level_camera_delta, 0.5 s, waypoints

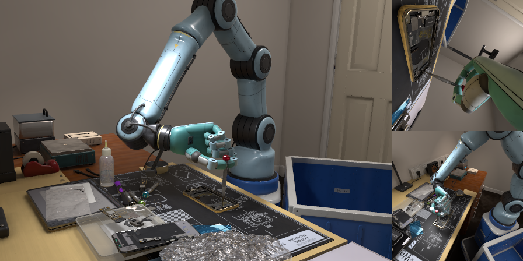R 82 251 807, 60 16 -78, 80 -3 60, 0, tips 21 45 127, 23 64 130, 8 53 75, -12 51 67, -26 49 61. Camera 361, 0 21 98, 100 -2 0

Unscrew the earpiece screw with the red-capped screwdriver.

R484491501499535500500t502513494i502485490m500500500r500500500l501499500
